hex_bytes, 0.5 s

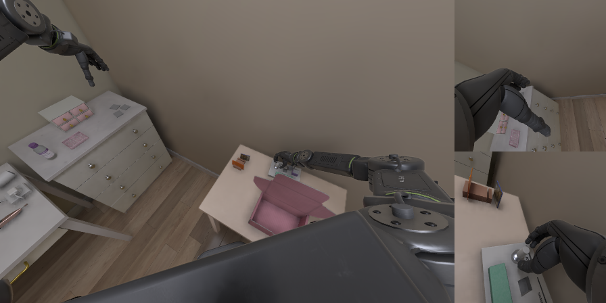R 287 726 442, -14 99 -2, -37 -4 93, 34, tips 13 16 105, 20 62 105, 6 62 105, -8 34 54, -18 33 48. L -429 260 503, 0 100 0, 4 0 -100, 81, tips 13 10 103, 18 -89 104, 3 -90 105, -11 -90 102, -24 -88 86. Base. Head -15 54. Camera 1559, 0 81 59, 100 0 0

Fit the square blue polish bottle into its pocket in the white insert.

82379F64082C7E072B9538008008008008008008008008008008008008037FF813800800800800800800000800800800800800800800800800800800800800800800800800800800800
